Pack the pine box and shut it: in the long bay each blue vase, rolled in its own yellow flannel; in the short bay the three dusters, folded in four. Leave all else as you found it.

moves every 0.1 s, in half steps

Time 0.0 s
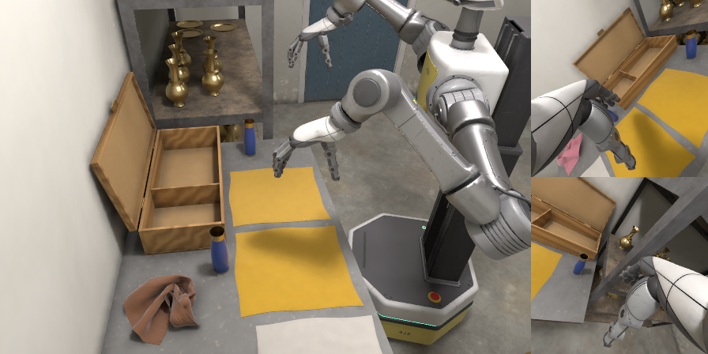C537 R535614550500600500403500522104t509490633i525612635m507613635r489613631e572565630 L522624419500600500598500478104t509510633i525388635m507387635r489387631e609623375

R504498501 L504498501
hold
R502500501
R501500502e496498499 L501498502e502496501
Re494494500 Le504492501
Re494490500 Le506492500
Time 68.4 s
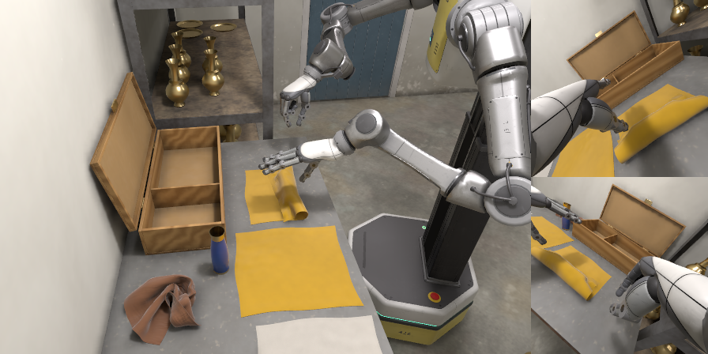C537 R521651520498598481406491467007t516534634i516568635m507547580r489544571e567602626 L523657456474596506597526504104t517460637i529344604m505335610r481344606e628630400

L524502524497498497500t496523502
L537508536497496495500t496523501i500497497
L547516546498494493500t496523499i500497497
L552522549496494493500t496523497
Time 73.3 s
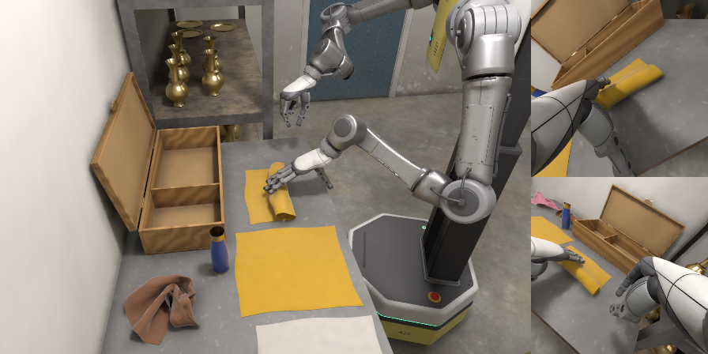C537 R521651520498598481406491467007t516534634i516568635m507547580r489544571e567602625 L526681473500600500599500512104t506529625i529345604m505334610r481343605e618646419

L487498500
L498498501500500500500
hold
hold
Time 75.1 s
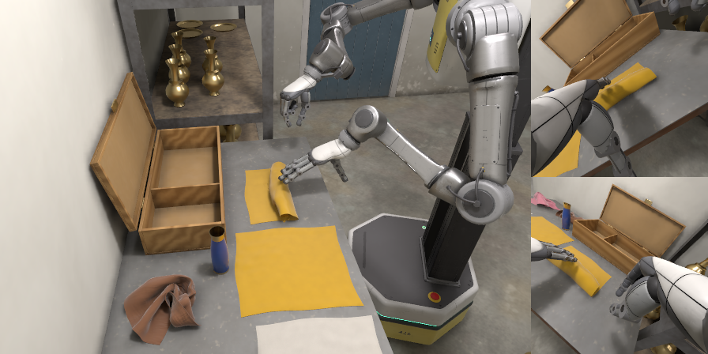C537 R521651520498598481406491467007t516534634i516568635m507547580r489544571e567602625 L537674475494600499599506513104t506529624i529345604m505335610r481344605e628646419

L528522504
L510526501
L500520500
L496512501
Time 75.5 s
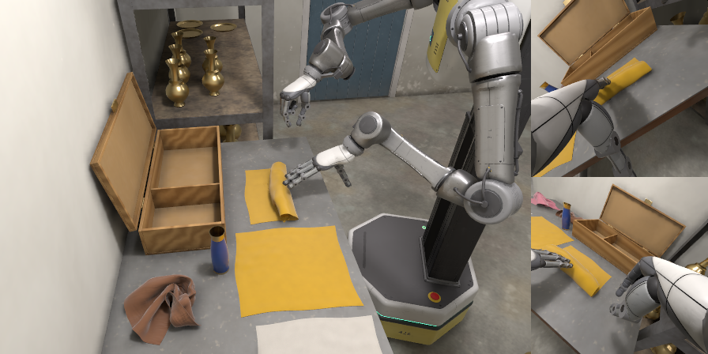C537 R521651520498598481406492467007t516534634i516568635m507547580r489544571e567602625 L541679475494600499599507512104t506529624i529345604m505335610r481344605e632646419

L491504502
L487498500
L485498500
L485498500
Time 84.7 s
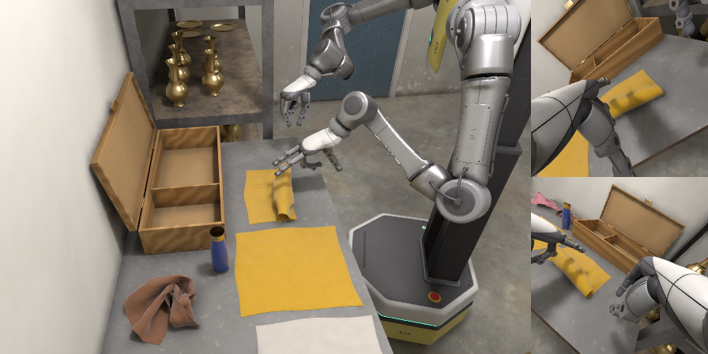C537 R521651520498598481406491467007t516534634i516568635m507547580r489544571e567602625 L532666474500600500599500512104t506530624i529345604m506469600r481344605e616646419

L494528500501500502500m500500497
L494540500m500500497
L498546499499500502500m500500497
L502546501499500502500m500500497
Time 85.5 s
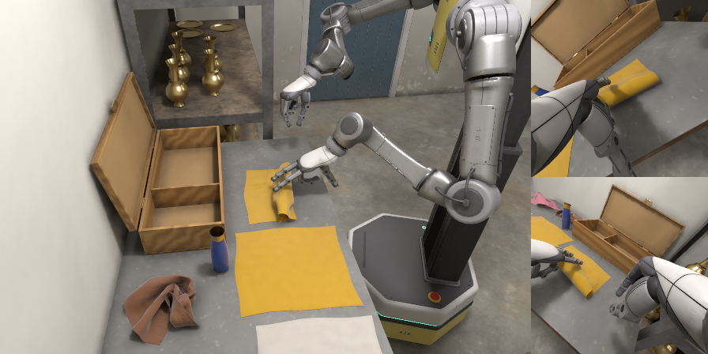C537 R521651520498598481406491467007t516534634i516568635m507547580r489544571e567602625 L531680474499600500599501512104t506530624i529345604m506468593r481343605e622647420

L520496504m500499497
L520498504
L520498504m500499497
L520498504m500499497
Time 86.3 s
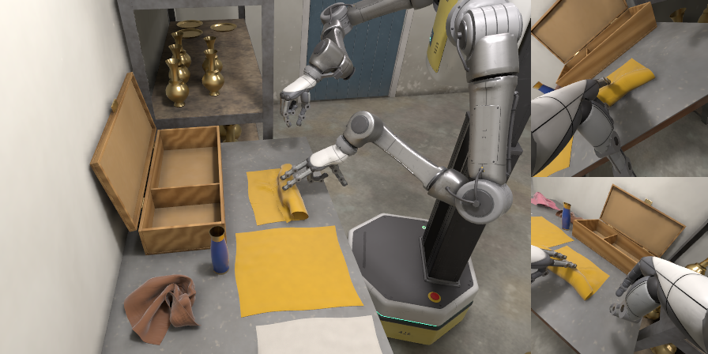C537 R521651520498598481406491467007t516534634i516568635m507547580r489544571e567602625 L538679475498600500599502512104t506530624i529345604m506466586r480342604e628647420

L520500504
L520500504m500499497
L518500501
L518500501m500499498
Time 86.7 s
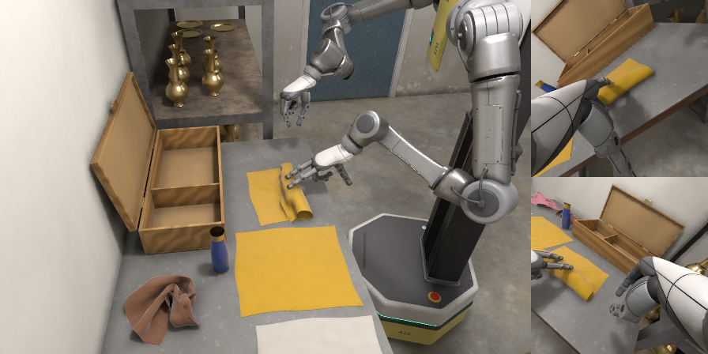C537 R521651520498598481406491467007t516534634i516568635m507547580r489544571e567602625 L542679476498600500599502512104t506530624i529345604m506465583r481341602e632646420

L518502503m500499498
L520502504m500498498
L520502502m500498498
L518502501m500498498e507498496
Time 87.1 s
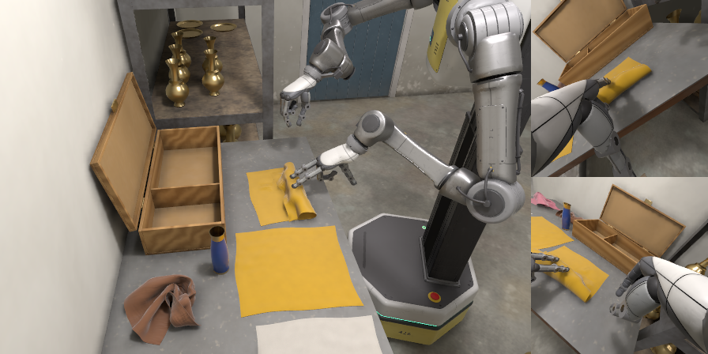C537 R521651520498598481406491467007t516534634i516568635m507547580r489544571e567602625 L545679476497600500599503512104t506530624i529344604m506463580r481341602e635646420

L512502502m500499498e499498496
hold
hold
hold
hold
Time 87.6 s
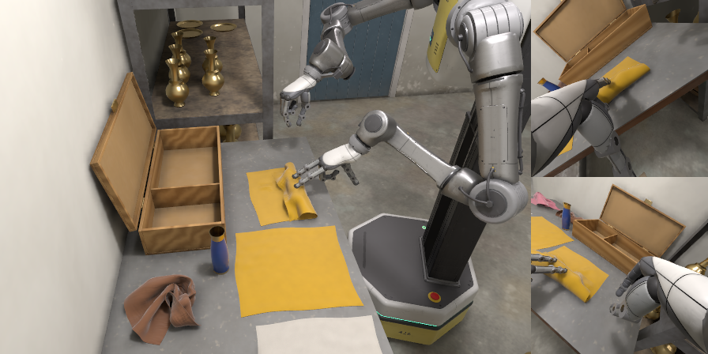C537 R521651520498598481406491467007t516534634i516568635m507547580r489544571e567602625 L546679476497600500599503512104t506530624i529344604m506462578r480340601e636646420

hold
hold
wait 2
L502490501
L502480501500498500500
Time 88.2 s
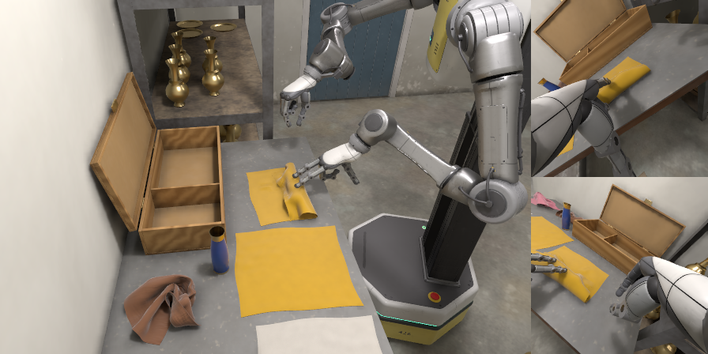C537 R521651520498598481406491467007t516534634i516568635m507547580r489544571e567602625 L547679476498600500599502512104t506530624i529345604m506462578r481342603e636646420

L495484503499496504500
L488492505499492510500
L484502506499490510500
L490504505
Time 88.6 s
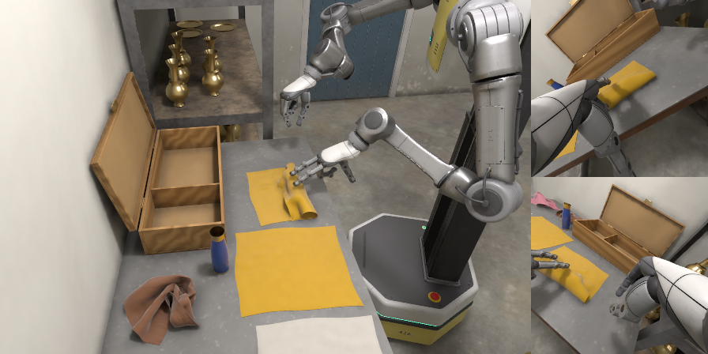C537 R521651520498598481406491467007t516534634i516568635m507547580r489544571e567602625 L544677477492600499598508518104t506530624i529345604m506462578r481344605e636648423

L497502503
L502500501499500502500
hold
hold
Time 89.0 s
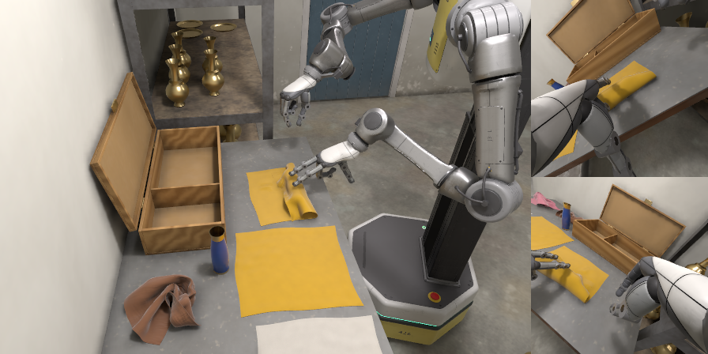C537 R521651520498598481406491467007t516534634i516568635m507547580r489544571e567602625 L543678477491600499598509518104t506530624i529345604m506462578r481344605e636648423

L499506502
L497512503499498502500
L495516503
L497516503499498504500
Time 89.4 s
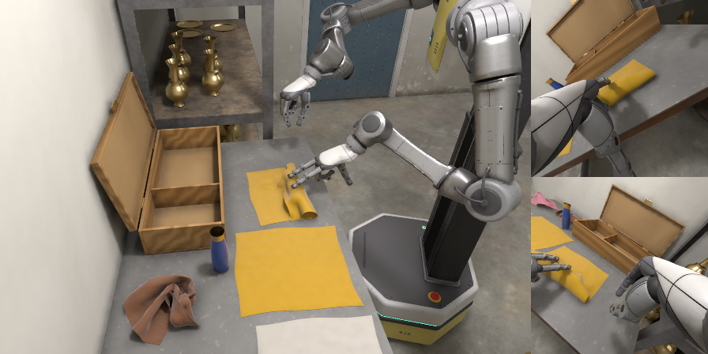C537 R521651520498598481406491467007t516534634i516568635m507547580r489544571e567602625 L542680477490600498598510519104t506530624i529345604m506462578r481343605e636649424

L507512504
L517508505499500504500
L522506504500500506500
L522508504500500506500
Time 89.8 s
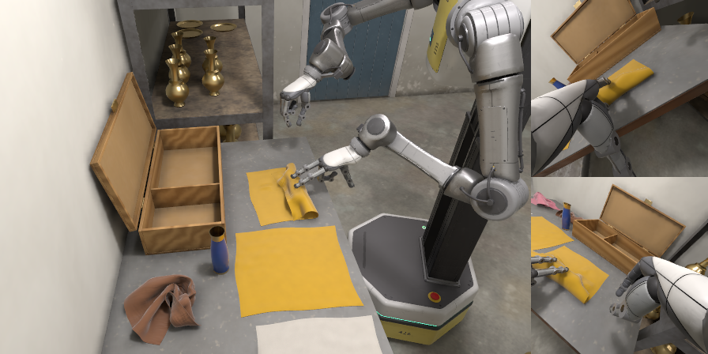C537 R521651520498598481406491467007t516534634i516568635m507547580r489544571e567602625 L545682478486599497597515519104t506530624i529345604m506462578r480341602e640648425

L522508504498500506500
L522508504499500504500
L522508504501500504500
L522508503500500506500
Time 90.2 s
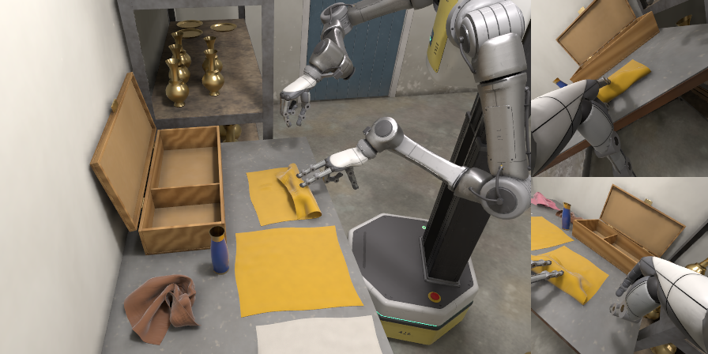C537 R521651520498598481406491467007t516534634i516568635m507547580r489544571e567602625 L549684479481598496596519519104t506530624i529345604m506462578r480341602e646647426

L522508503500500506500
L522508504500500506500e520494498
L522510504498500506500e520494498
L520510504498500506500
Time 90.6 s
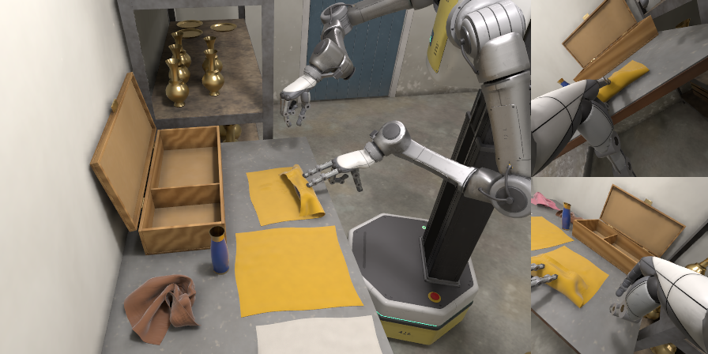C537 R521651520498598481406491467007t516534634i516568635m507547580r489544571e567602625 L553685480476597495595525519104t506530624i529345604m506462578r481342604e652646426

L512506502501500504500
hold
L502498501500500500500
hold
hold
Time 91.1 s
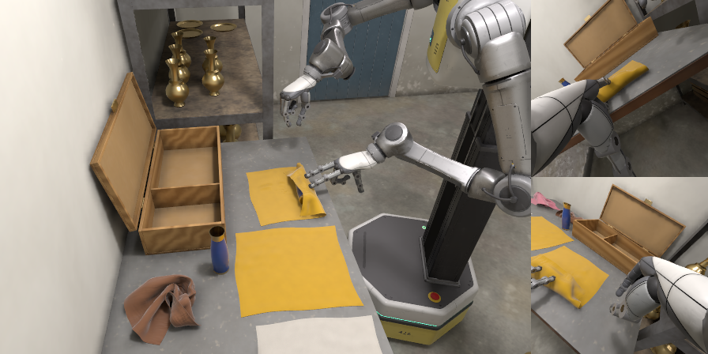C537 R521651520498598481406491467007t516534634i516568635m507547580r489544571e567602625 L553686480474597495595526519104t506530624i529345604m506462578r481343605e654645426

hold
L493498496500502500500
L484496491500504500500
L481496492
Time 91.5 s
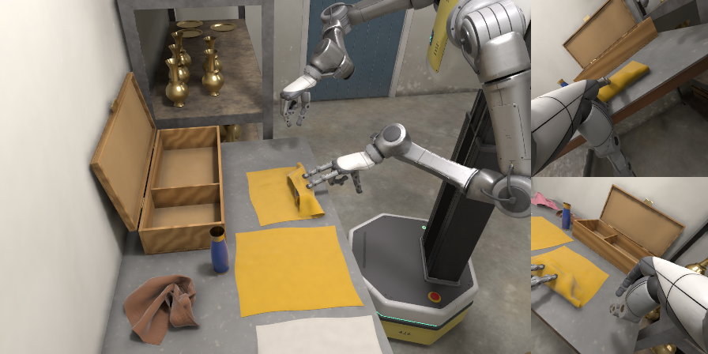C537 R521651520498598481406491467007t516534634i516568635m507547580r489544571e567602625 L551686478474597495595526517104t506530624i529345604m506462578r481343605e652645425

L480498496
L482500497
L484498497
L482498497501500498500
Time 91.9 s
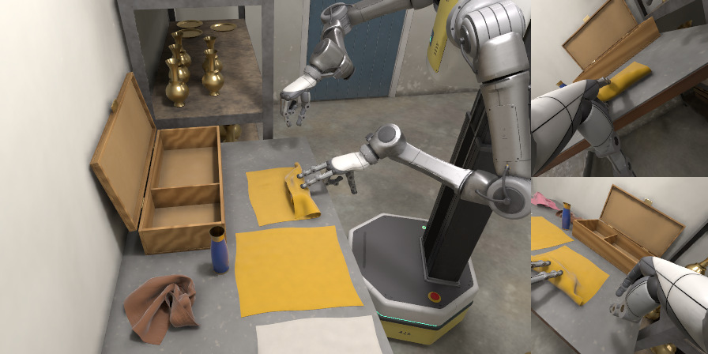C537 R521651520498598481406491467007t516534634i516568635m507547580r489544571e567602625 L547685478474596495595526517104t506530624i529344604m506462578r481342604e649646424

L482498497
L482500497501500496500
L482500497
L482498497501500496500e471502493
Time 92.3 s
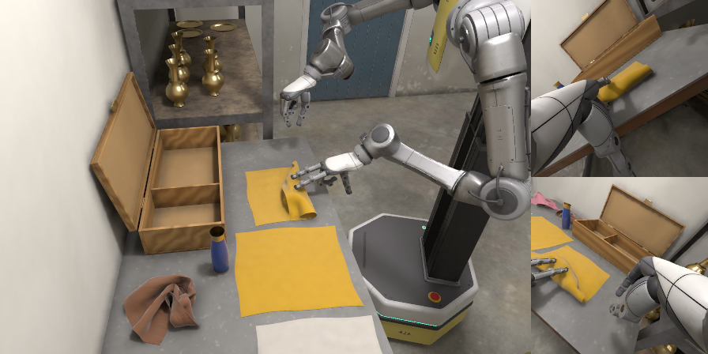C537 R521651520498598481406491467007t516534634i516568635m507547580r489544571e567602625 L543685477475597496595525517104t506530624i529344604m506462578r481342604e645647424

L484498497
L490500499
hold
hold
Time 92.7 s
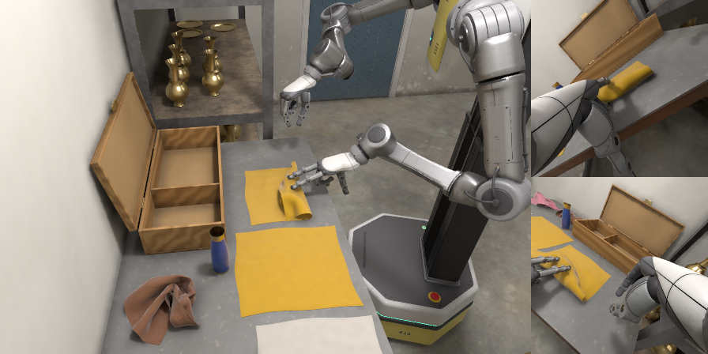C537 R521651520498598481406491467007t516534634i516568635m507547580r489544571e567602625 L541685476476597496595525517104t506530624i529344604m506462578r481342604e642647423

hold
L510500503
L518500503
L522500504500500500500
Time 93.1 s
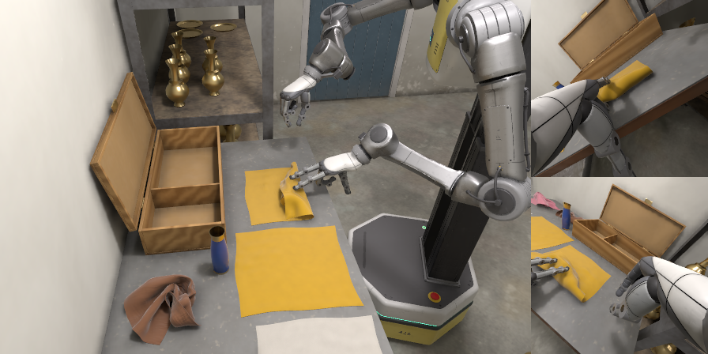C537 R521651520498598481406491467007t516534634i516568635m507547580r489544571e567602625 L543685477476597496595524517104t506530624i529344604m506462578r481343605e643647423

L524500505499500502500
L524502505
L522500504499500502500
L522500504
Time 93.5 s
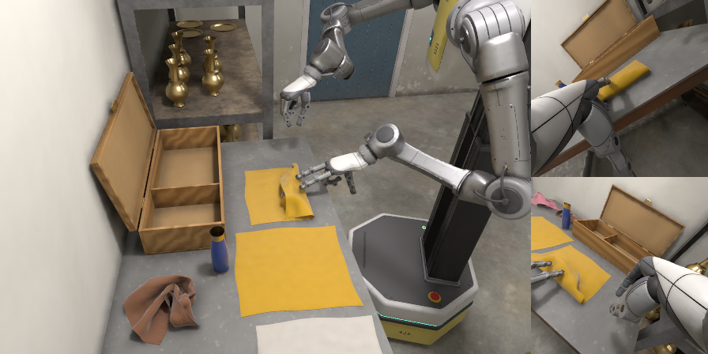C537 R521651520498598481406491467007t516534634i516568635m507547580r489544571e567602625 L547686478475597495595526517104t506530624i529345604m506462578r481344605e648646424

L522500504
L520498504
hold
L506498502
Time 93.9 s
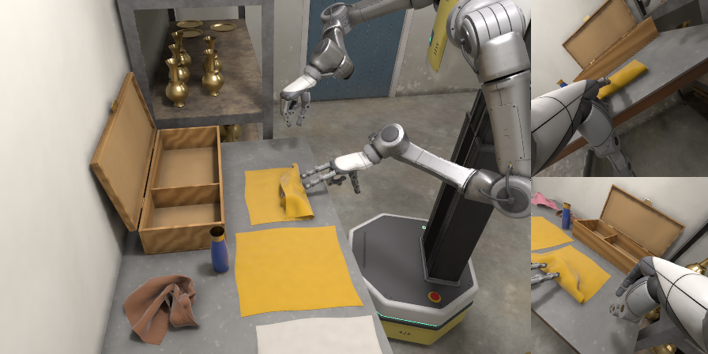C537 R521651520498598481406491467007t516534634i516568635m507547580r489544571e567602625 L550686478475597495595526517104t506530624i529345604m506462578r481344605e651645425

hold
L500496500
L499490498501500498500
L497480495500502492500
L495466490502504486500
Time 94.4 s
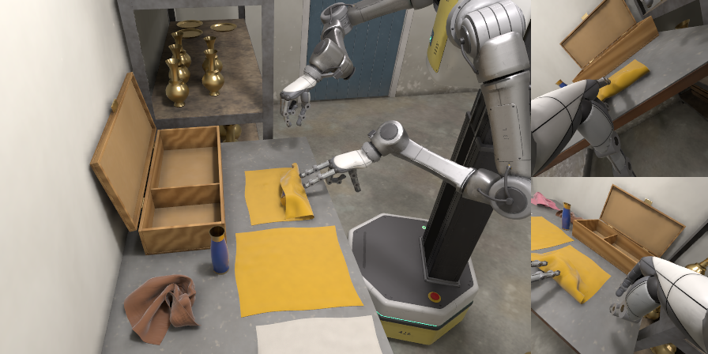C537 R521651520498598481406491467007t516534634i516568635m507547580r489544571e567602625 L550683477479598496596522516104t506530624i529345604m506462578r481344605e650645424

L489452486503506482500
L484446483503506476500
L476446482503506470500e408500472
L465448483504504466500e387500480
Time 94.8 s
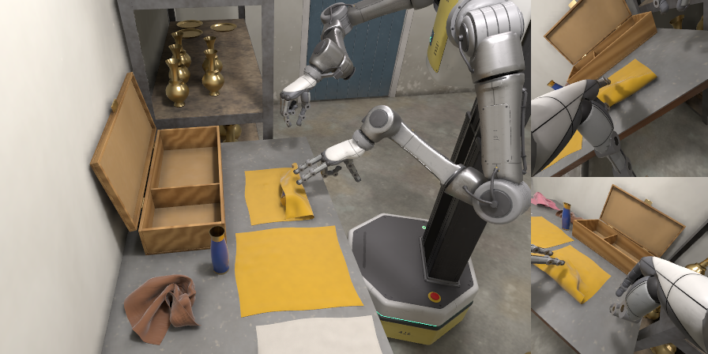C537 R521651520498598481406491467007t516534634i516568635m507547580r489544571e567602625 L547674474494600500599506513104t506530624i529345604m506462578r481344605e637645418

L453452484505500464500e375502493
L446458486503500461500
L441466488503500461500
L441484488503500461500
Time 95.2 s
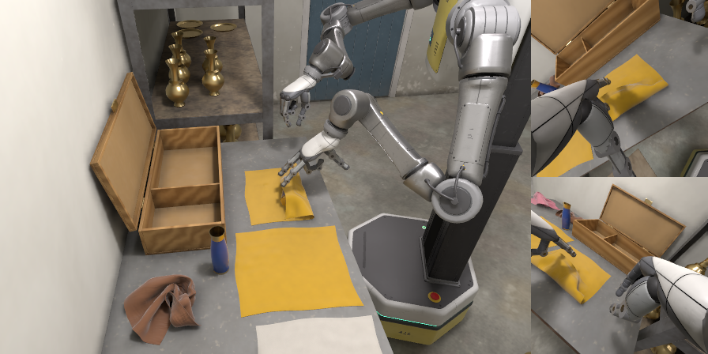C537 R521651520498598481406491467007t516534634i516568635m507547580r489544571e567602625 L535665470526597504596474512104t506530624i529345605m506462578r481344605e611645418

L448504491504500466500e406476499
L471520493503500476500e437466479
L490528497502500486500e468472474
L506526500500500494500e492482479
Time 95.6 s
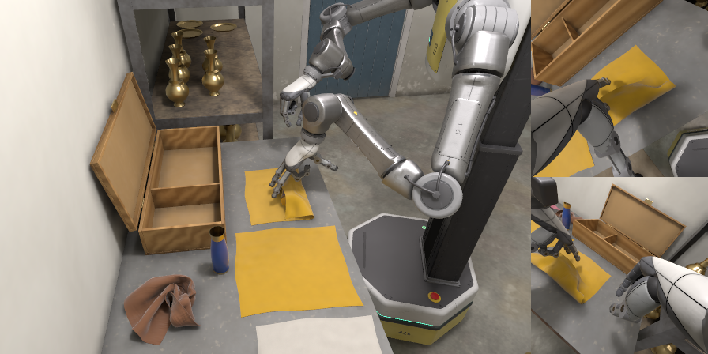C537 R521651520498598481406492467007t516534634i516568635m507547580r489544571e567602625 L530670469542591505590458511104t506530624i529345605m506462578r481344605e597639415

L512516502e500488485
L510506503e502494492
hold
hold
L504498501
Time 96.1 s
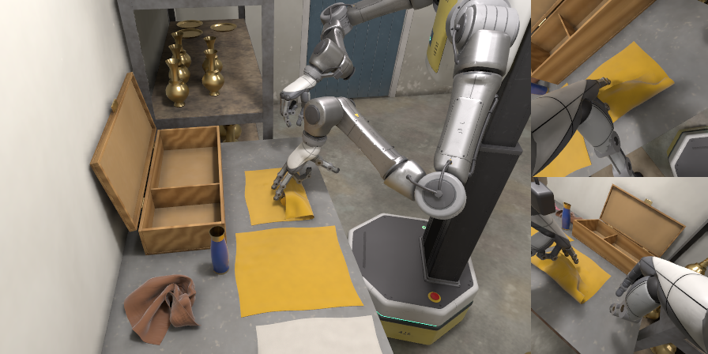C537 R521651520498598481406491467007t516534634i516568635m507547580r489544571e567602626 L531671469542591505590458512104t506530624i529345605m506462578r481344605e598638413

L506498502
L511498503
L517498505500498500500
L519498506
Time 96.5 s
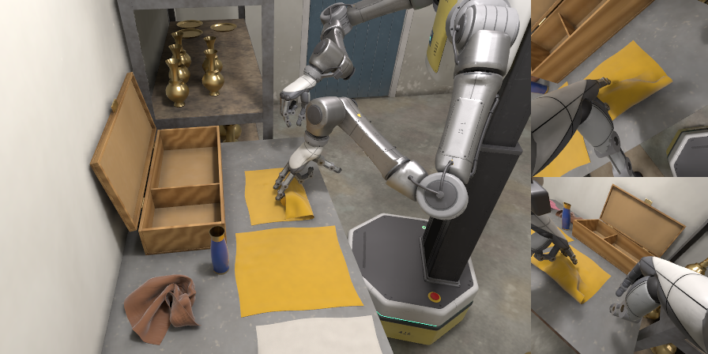C537 R521651520498598481406491467007t516534634i516568635m507547580r489544571e567602626 L533671469542591505590458512104t506530624i529345605m506462578r481344605e599638413

L519498506500498500500
L522498504500498500500
L522498504500498500500
L519496506500498500500r501500500
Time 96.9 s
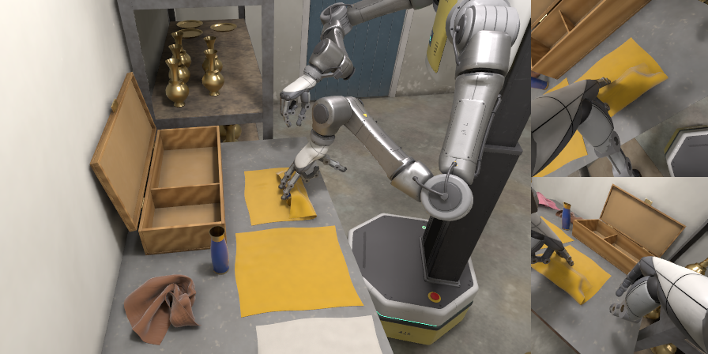C537 R521651520498598481406491467007t516534634i516568635m507547580r489544571e567602626 L537671470542591506590458513104t506530624i529345605m506462578r481343605e602639413

L517498505500498500500
L513498504
L510498503
L506498502
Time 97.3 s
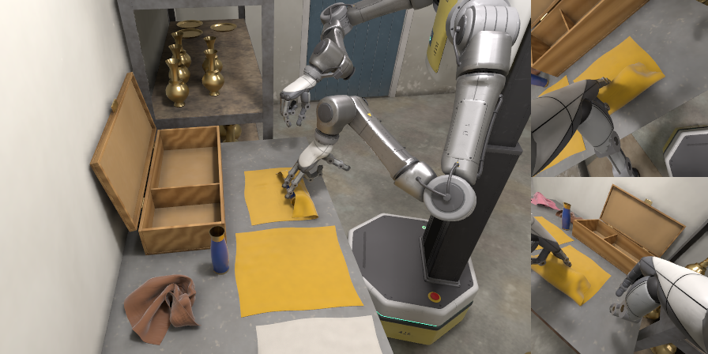C537 R521651520498598481406491467007t516534634i516568635m507547580r489544571e567602626 L539671471541591507590458514104t506530624i529344604m506462578r481343605e603639413

hold
Li500499498
Li500498496
Li500499499r499501500
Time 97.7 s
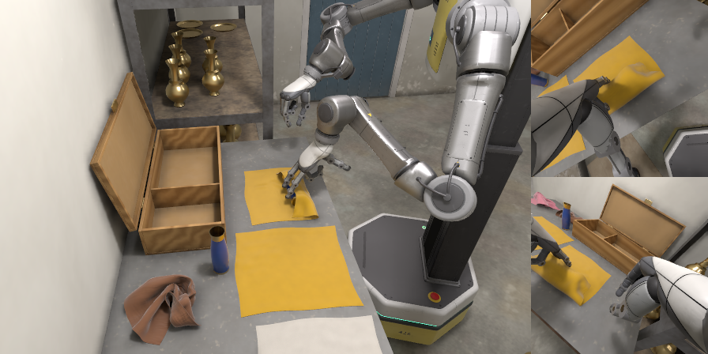C537 R521651520498598481406491467007t516534634i516568635m507547580r489544571e567602626 L539671471542591507590458514104t506530624i529343602m506462578r481343605e604639413

Li500501501r499501501
Li500502503
hold
Li499502502
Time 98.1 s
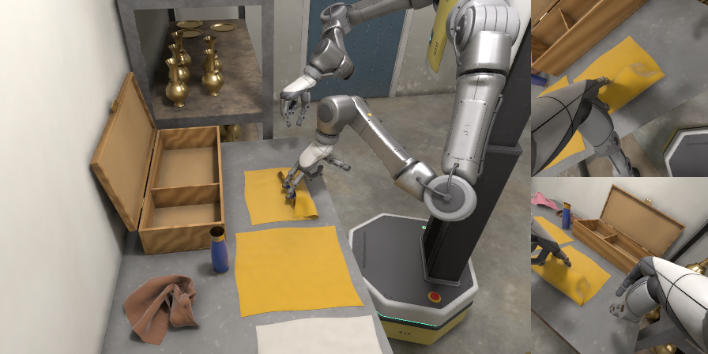C537 R521651520498598481406491467007t516534634i516568635m507547580r489544571e567602626 L539671471542591507590458514104t506530624i529344604m506462578r481344606e604639413

Li499502503
L500496500i499503503
L492490498499502502500
L489480495498504508500i500501500
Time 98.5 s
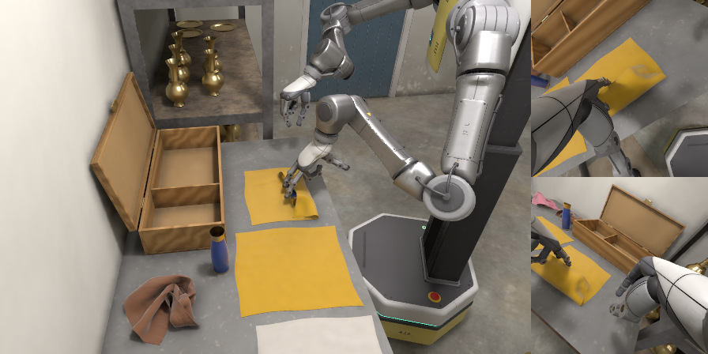C537 R521651520498598481406491467007t516534634i516568635m507547580r489544571e567602626 L538670470541591506590459513104t506530624i528348607m506462578r481344606e603639413

L490464493496508513500i500498498
L494456494494510519500
L498458493489514522500
L502474494492510514500
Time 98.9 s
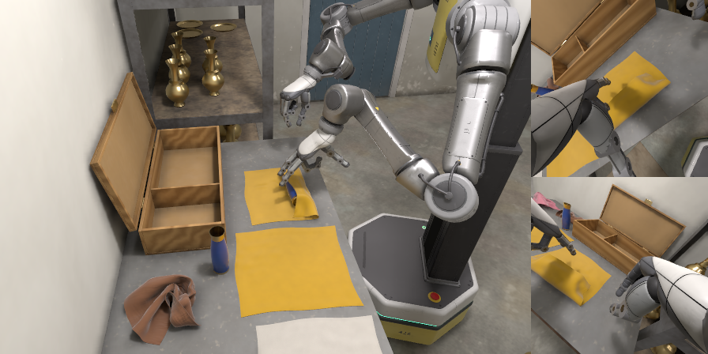C537 R521651520498598481406491467007t516534634i516568635m507547580r489544571e567602626 L536662468528596497596472508104t506530624i528345605m506462578r480344606e602636409

L502490499496504505500
hold
hold
L503498503502498499500
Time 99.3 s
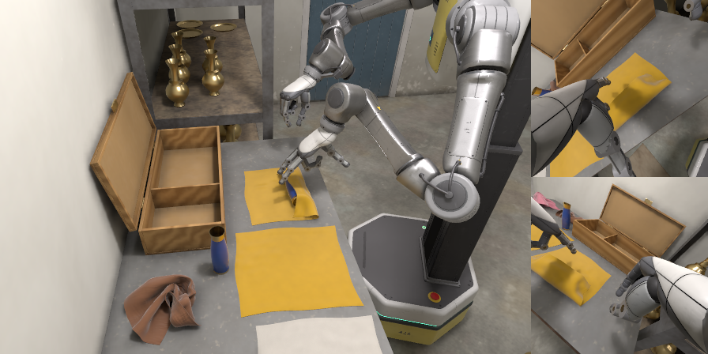C537 R521651520498598481406492467007t516534634i516568635m507547580r489544571e567602626 L536662468527596497596473507104t506530624i528345605m506462578r481344606e602635409

L503496505
L503496503497504503500
L504494499489510509500
L506494494482516511500
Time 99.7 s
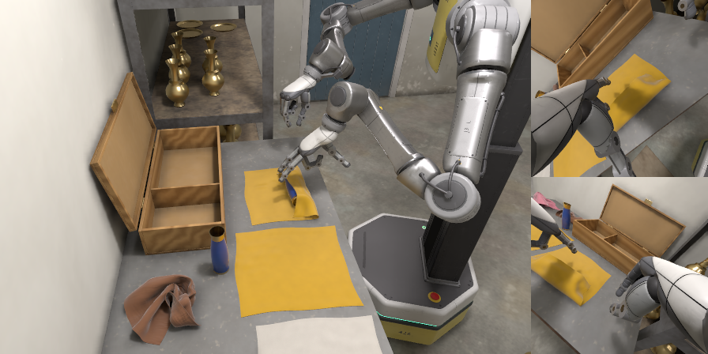C537 R521651520498598481406491467007t516534634i516568635m507547580r489544571e567602626 L536661468523597491597477504104t506530624i528345605m506462578r480344606e602635408

L508492488479520513500
L508492481479522515500
L509492478479522515500
L509492476478522512500
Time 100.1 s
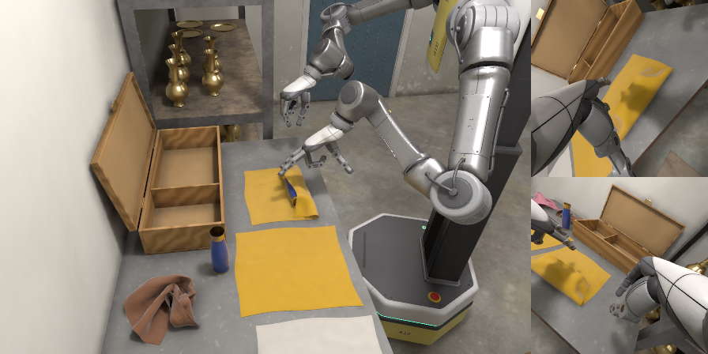C537 R521651520498598481406491467007t516534634i516568635m507547580r489544571e567602626 L537660463511596473599486491104t506530624i528345605m506462578r480344606e602630403

L508492475478522512500
L504492478477522514500
L503494482476520511500
L505494485476518511500
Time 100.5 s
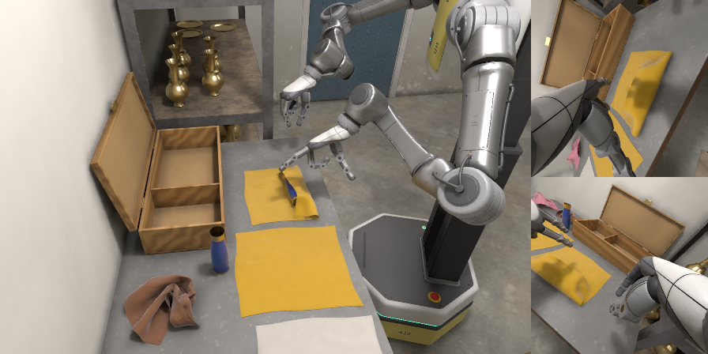C537 R521651520498598481406491467007t516534634i516568635m507547580r489544571e567602626 L537658457497590456597493478104t506530624i528345605m506462578r480344606e603624397

L503494484474516511500
L503496484472516508500
L503496484472516508500
L503496484472518510500
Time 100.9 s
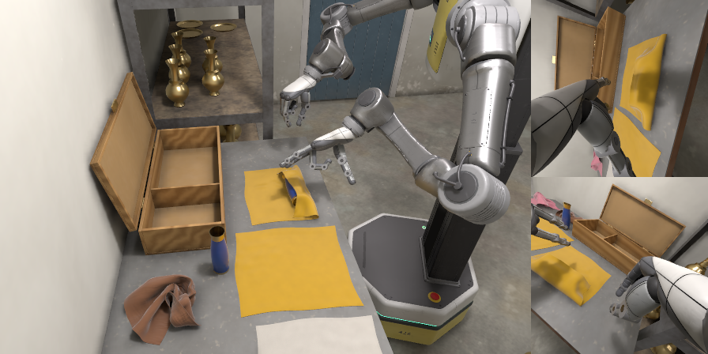C537 R521651520498598481406491467007t516534634i516568635m507547580r489544571e567602626 L536657453484578440594494467104t506530624i528345605m506462578r480344606e602621395

L502496486474518511500e491480489
L502496488474516511500
L502494488472516508500
L503492490470514508500
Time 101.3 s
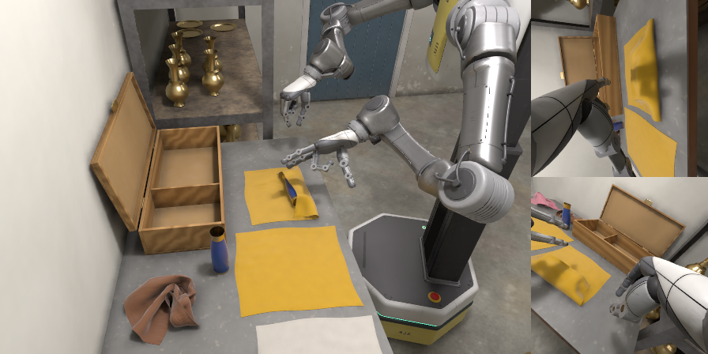C537 R521651520498598481406491467007t516534634i516568635m507547580r489544571e567602626 L536655449471563428590493457104t506530624i528345605m506462578r480344606e601618393

L503492490470514508500
L501490490469512505500
L501488490469512505500r500499499
L500488492469512505500
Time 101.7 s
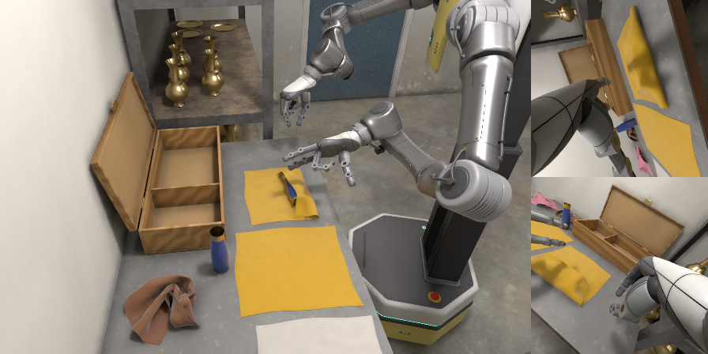C537 R521651520498598481406491467007t516534634i516568635m507547580r489544571e567602626 L535653447461544419586486450104t506530624i528345605m506462578r480343605e599617393

L502488492469512505500e483492501
L502488494469512505500e483492501
L501488496469512505500e487494502
L502488499469510505500
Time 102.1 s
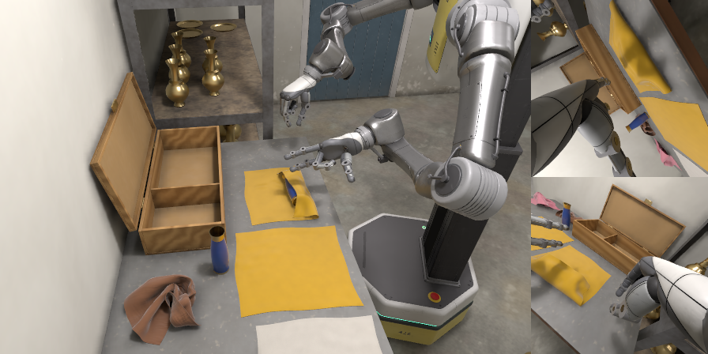C537 R521651520498598481406491467007t516534634i516568635m507547580r489544571e567602626 L535650445452523416582477447104t506530624i528345605m506462578r480343605e597615393

L502486501469510505500e498510508
L501486504468510503500e508518509
L498486506468508501500e511522512
L498486508468508503500e513524512
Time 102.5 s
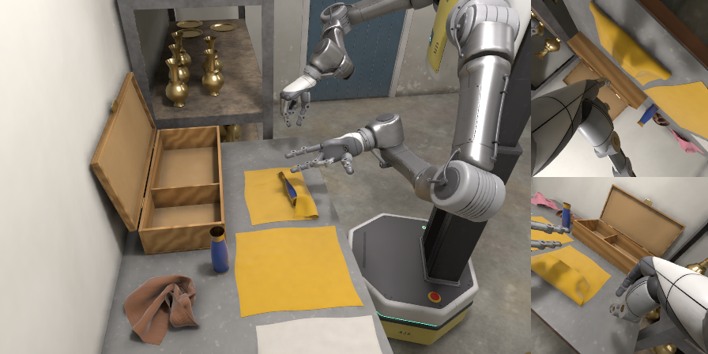C537 R521651520498598481406491467007t516534634i516568635m507547580r489544571e567602626 L534647446446505416579468448104t506530624i528345605m506462578r480343605e598618394

L497488510466508502500e514524510
L497488510466508502500e511520512
L495488511468510503500e500508508
L497490511468510501500
